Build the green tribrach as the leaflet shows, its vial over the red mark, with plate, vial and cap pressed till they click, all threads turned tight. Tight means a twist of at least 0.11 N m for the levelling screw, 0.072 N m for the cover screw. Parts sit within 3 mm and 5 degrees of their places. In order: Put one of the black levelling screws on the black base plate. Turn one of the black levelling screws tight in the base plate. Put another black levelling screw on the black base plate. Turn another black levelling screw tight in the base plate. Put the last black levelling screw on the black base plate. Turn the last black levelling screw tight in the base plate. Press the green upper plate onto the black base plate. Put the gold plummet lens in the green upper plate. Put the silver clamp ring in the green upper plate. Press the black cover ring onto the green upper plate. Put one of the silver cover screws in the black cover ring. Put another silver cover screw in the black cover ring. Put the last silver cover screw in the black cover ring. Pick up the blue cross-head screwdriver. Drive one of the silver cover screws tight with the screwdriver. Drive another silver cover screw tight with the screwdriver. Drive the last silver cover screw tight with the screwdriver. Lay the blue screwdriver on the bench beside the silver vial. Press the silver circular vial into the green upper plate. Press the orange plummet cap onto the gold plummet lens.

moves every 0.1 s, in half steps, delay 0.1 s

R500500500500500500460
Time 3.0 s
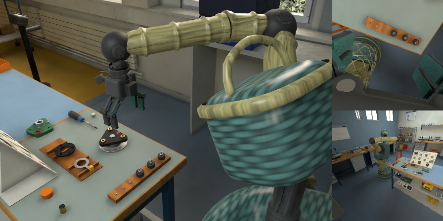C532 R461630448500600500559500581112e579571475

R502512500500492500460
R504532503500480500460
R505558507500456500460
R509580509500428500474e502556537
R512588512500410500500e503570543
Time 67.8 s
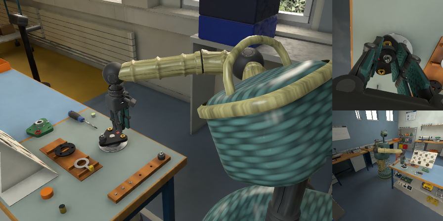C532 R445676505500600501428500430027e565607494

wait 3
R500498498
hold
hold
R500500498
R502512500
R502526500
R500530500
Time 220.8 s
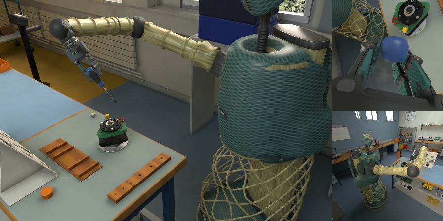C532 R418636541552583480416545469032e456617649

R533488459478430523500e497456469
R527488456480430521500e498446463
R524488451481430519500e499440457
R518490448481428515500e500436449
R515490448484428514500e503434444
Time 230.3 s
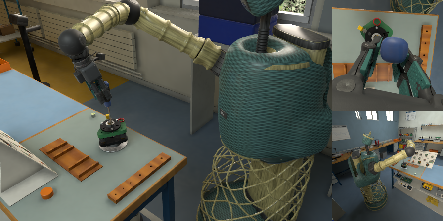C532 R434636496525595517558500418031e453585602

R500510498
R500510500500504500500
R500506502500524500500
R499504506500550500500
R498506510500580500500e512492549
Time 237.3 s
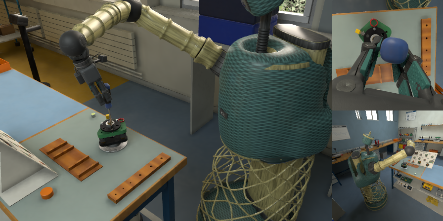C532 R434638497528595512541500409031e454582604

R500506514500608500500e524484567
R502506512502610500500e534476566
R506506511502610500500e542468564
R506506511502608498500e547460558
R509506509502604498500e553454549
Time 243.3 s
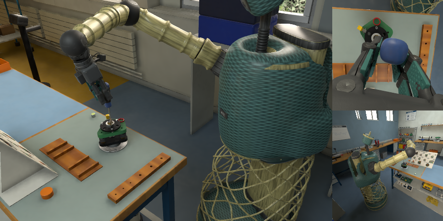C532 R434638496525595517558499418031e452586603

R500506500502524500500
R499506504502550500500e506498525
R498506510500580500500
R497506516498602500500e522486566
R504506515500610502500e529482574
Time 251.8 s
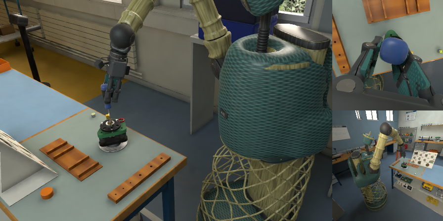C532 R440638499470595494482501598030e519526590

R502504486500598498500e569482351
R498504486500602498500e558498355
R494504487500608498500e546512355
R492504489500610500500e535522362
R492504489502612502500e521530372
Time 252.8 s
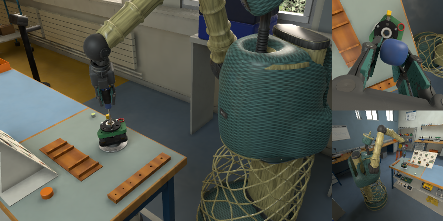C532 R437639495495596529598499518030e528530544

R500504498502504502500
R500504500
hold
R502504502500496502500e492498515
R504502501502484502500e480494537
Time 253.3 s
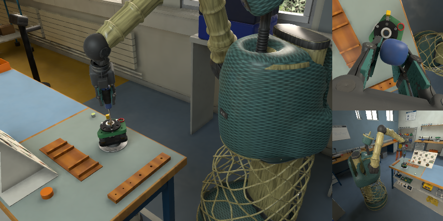C532 R438639495494596529598500519030e527530545

R502496498502480500500
R498484500500488498500e492494527
R502480500500480500500e499492530
R506486503500460500500e503488541
R509486506500432500500e499484569
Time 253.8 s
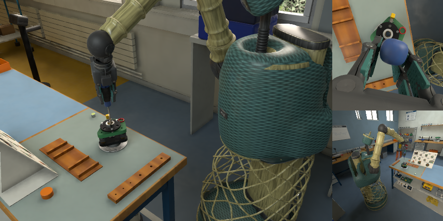C532 R438636495488595527591500541030e525528555

R509482508500406500500e491482604
R508484515500392500500e477488628
R500488522498392500500e459500643
R492492523498396498500e442518647
R488498522500400498500e430536645
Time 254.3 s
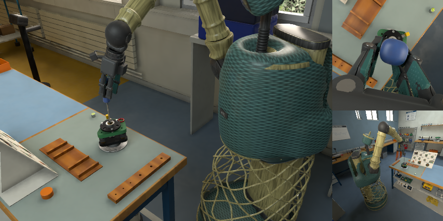C532 R439632500471596505516500599030e516527589

R488500522500402500500e420552641
R486500522500402500500e415566638
R484500524500402500500e411582627
R480502521500406500500e411594611
R479502517500408500500e417596590
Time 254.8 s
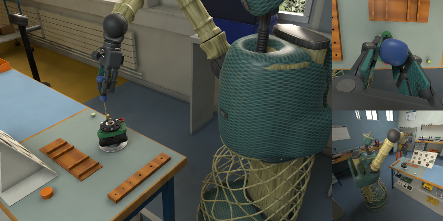C532 R435632505477596481437500577030e498541620

R479500515500410500500e422596570
R480500513500410500500e429592551
R478500513500410500500e434584530
R476500510500410500500e439576512
R479500507500410500500e442566495
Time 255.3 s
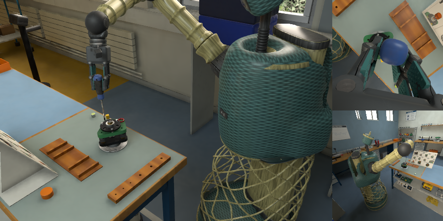C532 R429632509500596470400500502030e477566638

R479502505500408500500e445556479
R478502500502404500500e449546465
R478504496502402500500e451542454
R483508495500400500500e452536446
R489512494500400500500
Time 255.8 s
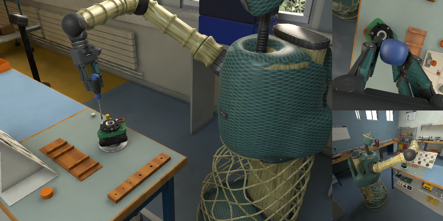C532 R423633510525595484446500416030e460584629

R494512489502416500500e475508443
R498510488502436500500
R501502494500464500500
R500500498500488500500
R500500500
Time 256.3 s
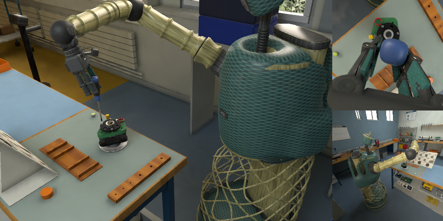C532 R421635509530595498493500400030e456586619

hold
hold
hold
R502506500
R502514498
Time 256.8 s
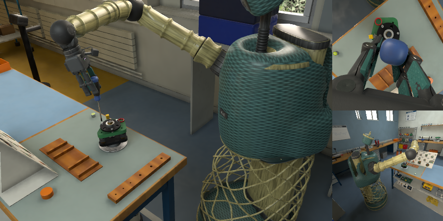C532 R421635509530595498493500400030e456585619

R500514498
R500510498500504500500
R504506503500524500500
R505504505500548500500
R506506511498576500500
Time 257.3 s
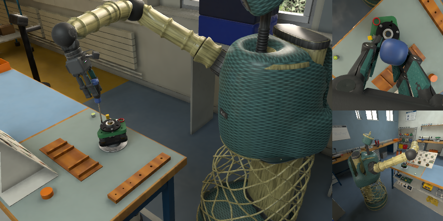C532 R422638509529596494480500402030e456586621

R504506513498596498500e534484562
R507506509500602498500e539478557
R509506506502600498500e545466548
R512506504502598498500e549456536
R512506502502596498500e551450524
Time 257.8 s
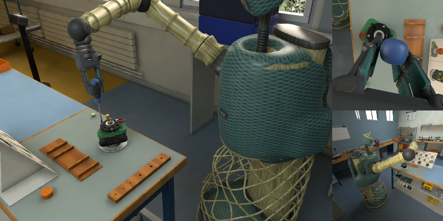C532 R424638512511595471407499463031e469576637

R512506502500592498500e551442510
R512506500500592498500e556432495
R513506496502592498500e559422473
R511506494503592496500e563414451
R511506492503592496500e566406432
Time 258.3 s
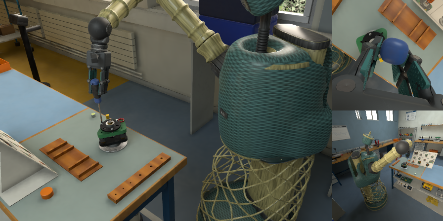C532 R427638512486595471408499540030e482562637

R511506494501592496500e569406414
R509506491501596496500e574408392
R508504489501600496500e573416372
R506504487501600496500e571428360
R504504486501600496500e564446354
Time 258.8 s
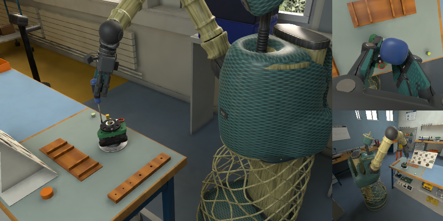C532 R428638509469595495485500599030e506533605

R500504486501604496500e554464353
R496504485500610498500e547478350
R496504487500614500500e536492354
R494504489500616502500e524506362
R491504492500604502500e513514385
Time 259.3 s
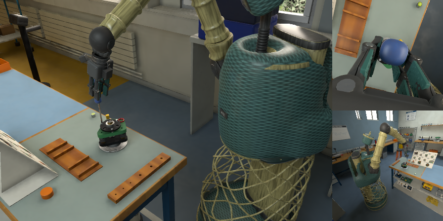C532 R428638506482595523578500563030e518528566

R488504496500582500500e503518417
R494504501500554502500e500514449
R498504500502524502500
hold
hold
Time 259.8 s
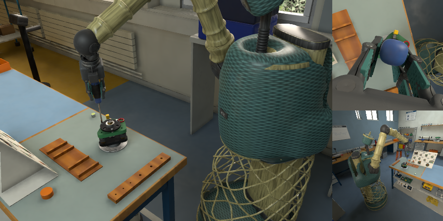C532 R426638505493595529597500525030e518531554

hold
R502492502500494502500
R504484503500486502500
R504482501502468500500
R506488501502448500500e502486549
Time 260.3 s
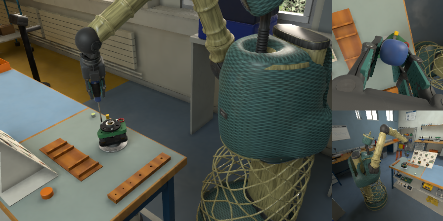C532 R426636505490595528595500533030e519530555

R507496505500422500500e496484585
R510500512498400500500e487486615
R512500514498390500500e476496638
R508498511500388500500e460510649
R504500513500394500500e446528647
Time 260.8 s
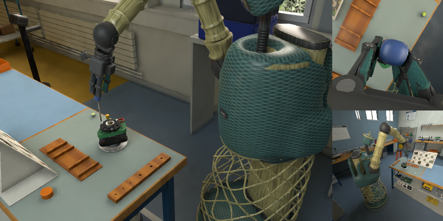C532 R429635508470595508526500597030e514528589

R500502512500400498500e436544644
R498500512500402498500e429562638
R496500512500404500500e424576634
R494502511500404500500e420588621
R491502509500404498500e421594601
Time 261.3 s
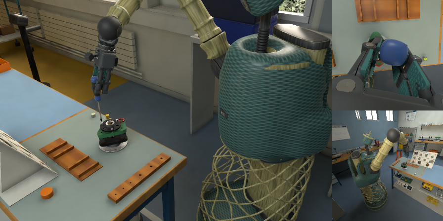C532 R428635511476595481436499577030e495545625

R489502506500406498500e422598579
R491502505500406500500e428594559
R489500502500408500500e433586538
R486500500500406498500
R486500496500406498500
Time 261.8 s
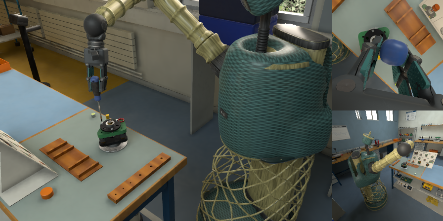C532 R426635512498596470400500507030e479566639

R491500494500406500500
R491500494500404500500e448550471
R491500492500402500500e446546457
R490502488500400500500e450538443
R494502487500396500500e456528432
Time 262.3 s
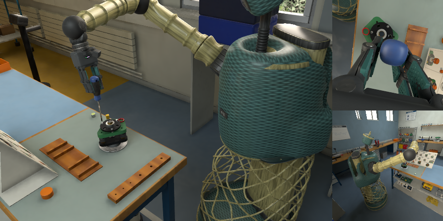C532 R422635511525595482442500418030e461583630

R499500482502392500500e460522425
R499500482502390500500e464518423
R501500484502406500500e475512439
R502500490500430500500e485508457
R503500496500460500500e492504476
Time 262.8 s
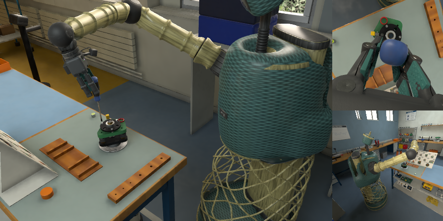C532 R421635507530595507523500403030e454587615

hold
hold
hold
R502504498
R504510499500500502500
R502514498
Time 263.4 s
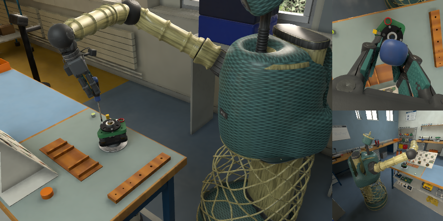C532 R422636507529595510534500406030e453588612

R500512500500504500500
R502506502500524500500
R501504504500550500500
R502506512498578500500e515496547
R504506513498598500500e524492563
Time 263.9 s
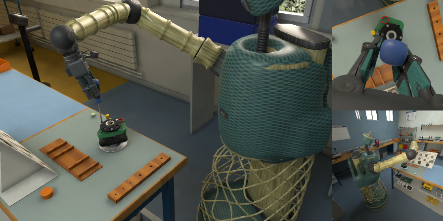C532 R422638508529596502508500400030e455587619

R502506511500606498500e532484564
R506506511500606498500e537476561
R507506507502604498500e541470557
R509506506502600498500e545464546
R509506506500598498500e547458536
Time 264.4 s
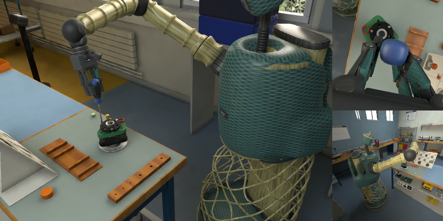C532 R423638511520595478427499431030e463582633

R510506502502596498500e549450524
R510506500502592498500e551442508
R512506498502590498500e554434493
R513506496502592498500e556424477
R511506494502592498500e560414457
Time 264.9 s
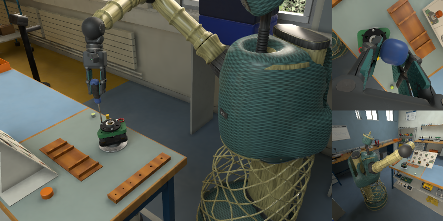C532 R426638512492595470403499523031e481563637

R509506495501592496500e563410437
R509506493501592496500e568408418
R510506489503594496500e572408396
R508504487503598496500e571414376
R507504485503602496500e569426363
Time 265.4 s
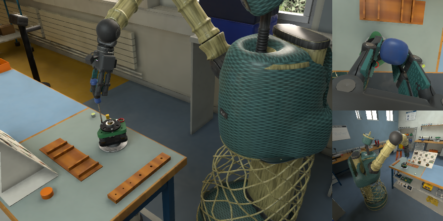C532 R428638510473595484448500585031e496543621

R502504486501604496500e564442356
R502504486500606498500e558458353
R498504488500610498500e548474354
R496504487500614500500e535490356
R492504489500616500500e524504366
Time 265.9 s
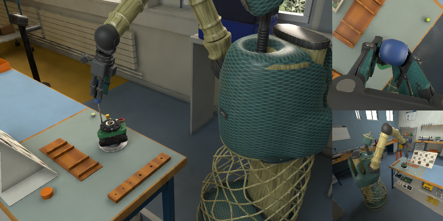C532 R428638507476596516554499584031e515528575

R489504492500604500500e512512387
R492504497500580502500e505512420
R498500498501550504500e506508452
R500488498502516502500
R500482498502484500500
